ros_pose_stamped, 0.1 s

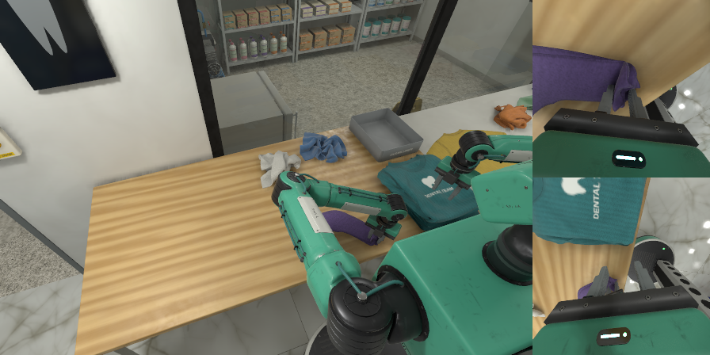R 380 -320 221, -1 0 -100, -94 -35 0, 48. L 382 -110 15, 3 2 -100, -81 -58 -4, 27. Base. Camera -24 441 990, 64 -19 -74, -30 -95 -2
right_pose: {position: {x: 0.3799, y: -0.3198, z: 0.2207}, orientation: {x: 0.821, y: -0.571, z: -0.004, w: 0.000}}
right_gripper: {position: 0.0484}
left_pose: {position: {x: 0.3818, y: -0.1099, z: 0.0149}, orientation: {x: -0.890, y: 0.456, z: -0.010, w: 0.017}}
left_gripper: {position: 0.0272}
base: {forward: 0.0000, left: 0.0000, turn_left: 0.000}

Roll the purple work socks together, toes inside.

right_pose: {position: {x: 0.3802, y: -0.3198, z: 0.2205}, orientation: {x: 0.821, y: -0.571, z: -0.004, w: 0.000}}
left_pose: {position: {x: 0.3847, y: -0.1067, z: 0.0121}, orientation: {x: -0.890, y: 0.456, z: -0.008, w: 0.012}}
left_gripper: {position: 0.0214}
base: {forward: 0.0000, left: -0.0001, turn_left: 0.000}
